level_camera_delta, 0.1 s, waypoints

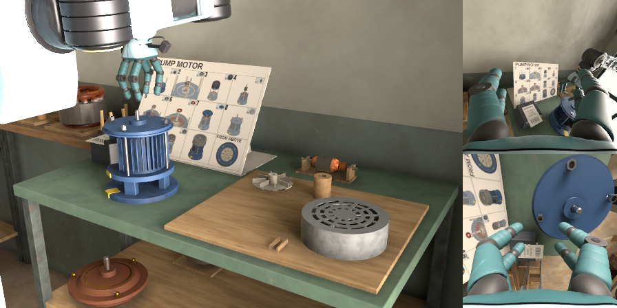R -222 243 1214, 1 100 0, -51 0 -86, 53, tips 19 -33 132, 19 36 132, -19 33 131, -19 -34 131. L -516 68 1336, 93 7 35, 35 -31 -88, 112, tips 19 66 131, 19 -66 131, -19 -66 131, -19 66 131. Base. Camera 472, 0 32 95, 100 1 0

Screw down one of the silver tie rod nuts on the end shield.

R500500480499376500462t500520500i500480500m500481500r500520500 L500500500500500500500 B500500500
